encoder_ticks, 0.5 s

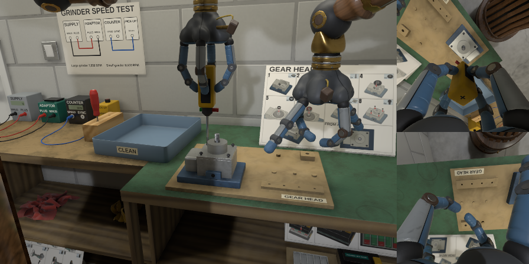R joints 59 80 -121 107 70 -64 5, 582 -317 984, 0 0 -100, 64 77 0, 19, tips 0 -19 163, 146 0 157, 0 19 163, -146 0 157. L joints 24 66 -91 108 66 -97 93, 564 -36 1117, 0 1 -100, -98 -18 0, 35, tips 0 27 178, 27 -1 178, -1 -28 178, -28 1 178. Torso joints 582. Base. Camera -123 -333 1251, 85 41 -33, 42 -91 -4
2716,2958,674,3262,2840,1316,2109,19,0,-19,163,146,0,157,0,19,163,-146,0,157,2320,2794,1011,3274,2798,950,3110,35,0,27,178,27,-1,178,-1,-28,178,-28,1,178,582,0,0,2048

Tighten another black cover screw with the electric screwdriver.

2716,2957,673,3263,2838,1317,2110,19,0,-19,163,146,0,157,0,19,163,-146,0,157,2320,2785,1021,3277,2790,939,3192,21,-2,7,167,-2,4,161,3,-2,163,2,-3,161,583,0,0,2048
